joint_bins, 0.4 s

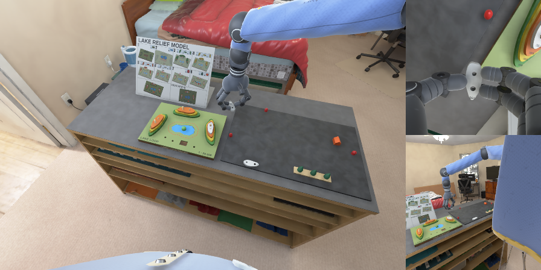R joints 101 14 -115 88 -68 11 53, 815 11 95, 0 0 -100, -35 94 0, 18, tips 0 -21 159, 15 20 160, -15 20 160. Torso joints 768. Base. Camera 133 11 717, 61 13 -78, 20 -98 0

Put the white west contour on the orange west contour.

132 117 126 129 131 132 83 5 128 128 128 128 128 128 128 128 128 128 128 128 128
